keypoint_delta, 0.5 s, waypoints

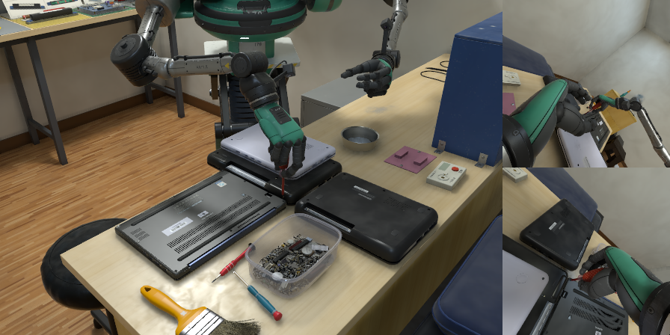R 57 483 806, -9 100 1, 70 7 -72, 9, tips 15 33 124, 24 57 125, 6 58 125, -10 43 56, -22 42 51. L 239 377 1041, -89 2 -46, -46 3 89, 42, tips 15 -18 124, 23 -75 126, 6 -75 125, -10 -40 66, -21 -39 60. Base. Camera 584, -1 51 86, 100 2 0

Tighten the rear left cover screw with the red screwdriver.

R496499507509501458508499508t500514496i499494498m500492497r500500500l500500500 L501501500497498504501497496t500500500i500500500m500500500r500500500l500500500 B500500500
